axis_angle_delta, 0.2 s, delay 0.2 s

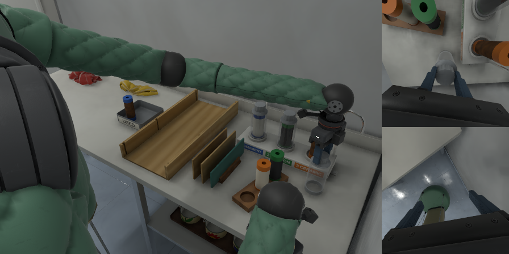R 455 -295 131, 0 0 -100, 0 -100 0, 110. L 840 -148 151, 0 0 -100, 100 4 0, 41. Base. Camera 113 -533 804, 44 69 -58, 82 -57 -6

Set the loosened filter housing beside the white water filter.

right position: 0.0 0.0 0.0
left position: 0.0 0.1 -0.6; rotation: -0.27 -0.96 0.05 0.3; gripper: 0.1
